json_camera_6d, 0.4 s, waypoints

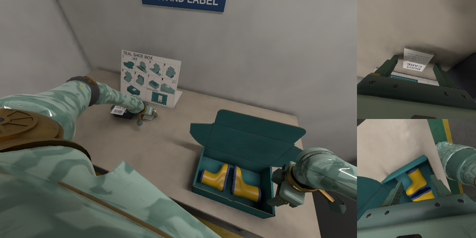R 325 246 483, 0 65 76, -57 62 -53, 72. L -191 -32 911, 13 21 97, -96 -20 17, 92. Base. Head 35 50. Camera 1472, 0 -64 -77
{"right": {"position": [0.325, 0.246, 0.483], "rotation": [0.819, 0.438, -0.371, -0.574, 0.625, -0.529], "gripper": 0.072}, "left": {"position": [-0.191, -0.032, 0.911], "rotation": [-0.232, 0.958, -0.171, -0.964, -0.202, 0.175], "gripper": 0.092}, "base": [0.000, 0.000, 0.000], "head": [0.611, 0.871]}

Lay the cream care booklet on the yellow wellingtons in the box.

{"right": {"position": [0.325, 0.246, 0.483], "rotation": [0.819, 0.438, -0.371, -0.574, 0.625, -0.529], "gripper": 0.072}, "left": {"position": [-0.191, -0.032, 0.911], "rotation": [-0.233, 0.957, -0.171, -0.964, -0.203, 0.174], "gripper": 0.048}, "base": [0.000, 0.000, 0.000], "head": [0.611, 0.871]}
